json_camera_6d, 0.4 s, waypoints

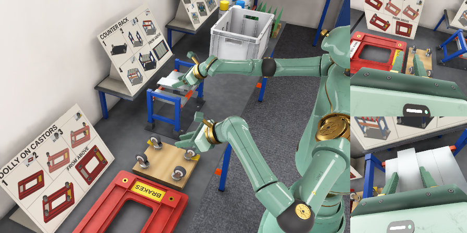R 13 -161 1503, -71 26 66, 43 -59 69, 58. L 21 84 1091, -75 22 62, 42 -57 71, 26. Base. Camera 1074, 1 -76 -64
{"right": {"position": [0.013, -0.161, 1.503], "rotation": [-0.566, -0.766, -0.304, 0.426, -0.588, 0.688], "gripper": 0.058}, "left": {"position": [0.021, 0.084, 1.091], "rotation": [-0.511, -0.790, -0.338, 0.416, -0.571, 0.707], "gripper": 0.026}, "base": [0.000, 0.000, 0.000]}

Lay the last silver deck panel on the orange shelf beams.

{"right": {"position": [0.012, -0.153, 1.512], "rotation": [-0.562, -0.767, -0.311, 0.418, -0.587, 0.693], "gripper": 0.047}, "left": {"position": [0.021, 0.083, 1.091], "rotation": [-0.511, -0.791, -0.338, 0.416, -0.571, 0.708], "gripper": 0.026}, "base": [0.000, 0.000, 0.000]}
